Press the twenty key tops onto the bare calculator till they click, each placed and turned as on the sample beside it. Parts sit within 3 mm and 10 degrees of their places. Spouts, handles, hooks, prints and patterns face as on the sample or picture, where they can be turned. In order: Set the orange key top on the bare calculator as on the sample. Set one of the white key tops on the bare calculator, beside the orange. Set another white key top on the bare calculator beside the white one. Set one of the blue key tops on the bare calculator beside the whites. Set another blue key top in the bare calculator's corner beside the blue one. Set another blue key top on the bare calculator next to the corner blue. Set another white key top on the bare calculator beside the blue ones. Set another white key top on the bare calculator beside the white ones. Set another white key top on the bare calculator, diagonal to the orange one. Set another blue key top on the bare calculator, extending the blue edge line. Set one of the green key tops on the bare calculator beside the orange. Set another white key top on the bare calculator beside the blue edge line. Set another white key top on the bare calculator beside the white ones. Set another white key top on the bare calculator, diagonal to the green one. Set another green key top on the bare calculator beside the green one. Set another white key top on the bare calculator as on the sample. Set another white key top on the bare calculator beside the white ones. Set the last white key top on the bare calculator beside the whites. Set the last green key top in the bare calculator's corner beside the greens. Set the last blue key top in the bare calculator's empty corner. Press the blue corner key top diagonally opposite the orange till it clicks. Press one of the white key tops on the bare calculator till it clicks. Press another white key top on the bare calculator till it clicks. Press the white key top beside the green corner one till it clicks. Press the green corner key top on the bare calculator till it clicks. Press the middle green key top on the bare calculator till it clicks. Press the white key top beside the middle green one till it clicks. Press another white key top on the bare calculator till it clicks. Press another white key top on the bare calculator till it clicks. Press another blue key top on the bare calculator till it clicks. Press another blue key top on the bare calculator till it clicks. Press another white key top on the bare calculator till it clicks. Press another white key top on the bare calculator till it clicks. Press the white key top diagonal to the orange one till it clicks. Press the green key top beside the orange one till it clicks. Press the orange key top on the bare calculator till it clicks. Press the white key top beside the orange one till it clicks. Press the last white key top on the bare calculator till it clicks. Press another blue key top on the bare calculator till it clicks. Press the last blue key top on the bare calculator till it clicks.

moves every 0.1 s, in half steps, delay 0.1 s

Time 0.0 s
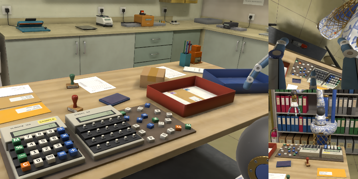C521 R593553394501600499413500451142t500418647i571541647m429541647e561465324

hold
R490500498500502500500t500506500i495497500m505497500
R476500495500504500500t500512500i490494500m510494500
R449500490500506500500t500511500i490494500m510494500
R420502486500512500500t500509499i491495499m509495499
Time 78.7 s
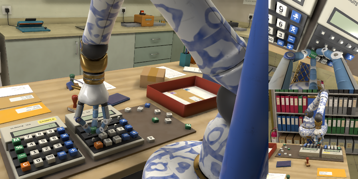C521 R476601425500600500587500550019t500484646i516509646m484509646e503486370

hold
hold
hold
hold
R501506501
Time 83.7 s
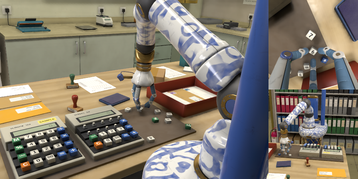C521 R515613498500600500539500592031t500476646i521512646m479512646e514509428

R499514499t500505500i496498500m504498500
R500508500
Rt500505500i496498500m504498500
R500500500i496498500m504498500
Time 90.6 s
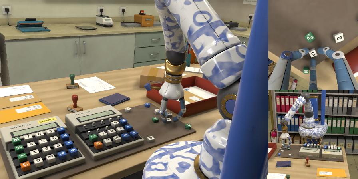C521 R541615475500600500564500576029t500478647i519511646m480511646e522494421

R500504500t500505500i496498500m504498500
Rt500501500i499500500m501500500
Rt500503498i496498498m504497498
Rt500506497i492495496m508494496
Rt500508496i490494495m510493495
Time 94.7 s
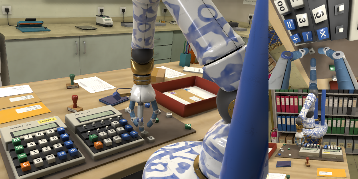C521 R515610450508599493517505598031t500477647i520512646m480512647e513487401

hold
R501508501
R501518504
R500524503
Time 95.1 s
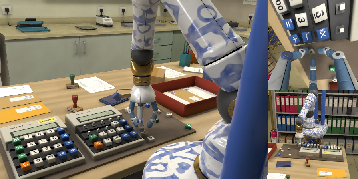C521 R515611451508599493517505598031t500477647i520512646m480512647e513487401

R500522500t500502500i499500500m502499500
R500516500t500506500i496498500m505497500
R500510500
R500506500t500506500i496498500m505497500
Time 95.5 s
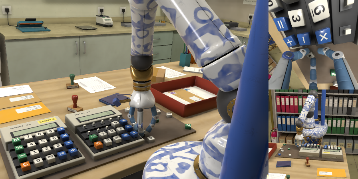C521 R515616451508599493517505598025t500480647i518511647m482510647e511490404

Rt500500499i496498500m501499499
Ri496498500
Ri496497500
Ri496497500
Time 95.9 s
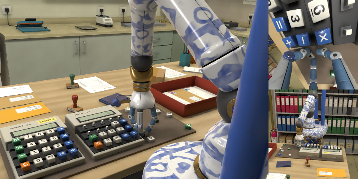C521 R515616451508599493517505598022t500480647i515509647m483510647e511490405

Ri495497500
Ri495497500
Ri495497500
Ri495497500
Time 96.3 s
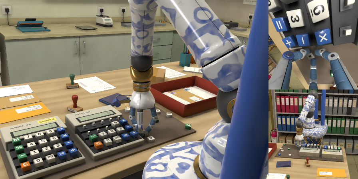C521 R515616451508599493517505598019t500480646i511506647m483510647e511490405

Ri494497499
Ri496498499
Rt500504499i497498498m505496498
Rt500507498i495497496m509494496
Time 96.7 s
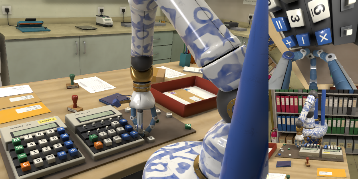C521 R515616451508599493517505598015t500480646i506504647m483510647e511490405

R500496500
R500492500
R500486500t500505497m507494496
R500480500
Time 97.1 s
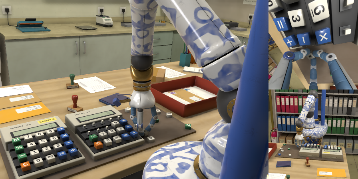C521 R515615451508599493517505598013t500482646i506503646m485510646e511490404

R500476500
R500474500
R500478500
R500484500t500506498i496498498m506493497
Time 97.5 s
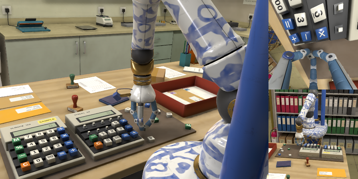C521 R515610451508599493517505598013t500481646i506503646m485510646e513487402

R501490501
hold
hold
R500500500500498503500
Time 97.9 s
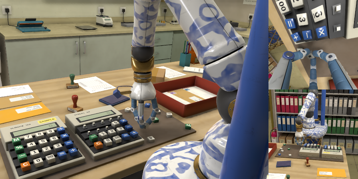C521 R515608451508599493517505598013t500481646i506503646m484509646e514486400

R501498501498496507500
R506496503498492513500i497498499m507493496
R508496503498486521500
R510496504498482530500
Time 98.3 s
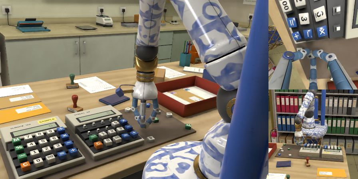C521 R515608451501600493512507599013t500481646i506503646m484509646e517484402

R513496504499480534500
R514498506501478538500t500507497i496498497m508492495
R514498506502478540500t500508497i495497497m509491495
R514500506502478540500t500509496i494497496m509491494
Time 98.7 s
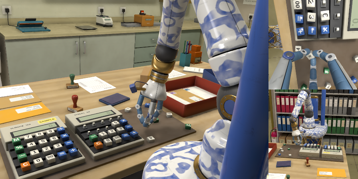C521 R517608452480597491496508600013t500481646i506503646m484509646e532481409

R513502504503478541500t500508497i497498498m508492495
R513506504506478541500t500507497i498499499m507492496e554518548
R513506507509478541500t499508496i497498498m508492495
R513508507512480541500t500507497i498499499m507492496
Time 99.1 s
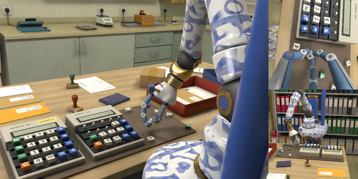C521 R519608453450586488476499597013t500481646i506503646m484509646e545483418

R514510506512482541500t499508497i497498498m508491495
R514510506513482540500t499507497i498499499m507492495
R513510507515484541500
R511510506515486541500m507492496
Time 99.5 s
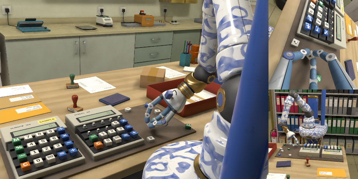C521 R521610454427568488466480592013t500481646i506503646m485509646e558491429

R511510503515486538500
R510510504515490533500
R508510503514492529500
R507506502509494521500
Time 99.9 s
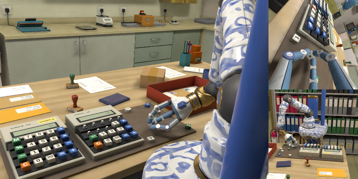C521 R523611455413547487466461585013t500481646i506503646m484509646e570503438

R504504501505498514500
R501502501503500509500
R500504500
R500508500
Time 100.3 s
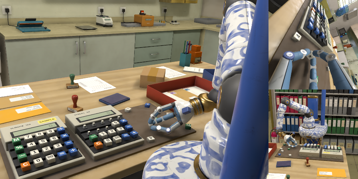C521 R524612456409539487469454583013t500481646i506503646m484509646e575510440

R500512500
hold
hold
hold
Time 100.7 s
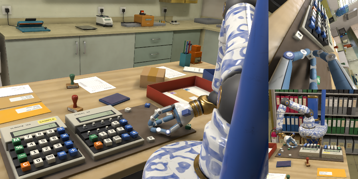C521 R523614456409539487469454583013t500481646i506503646m484509646e576511441

R500502500
R500504500
hold
hold
hold
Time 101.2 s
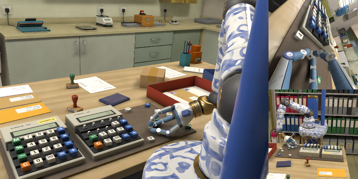C521 R523614456409539487469454583013t500481646i506503646m484509646e576512442

R500502500
hold
R500502500
hold
hold
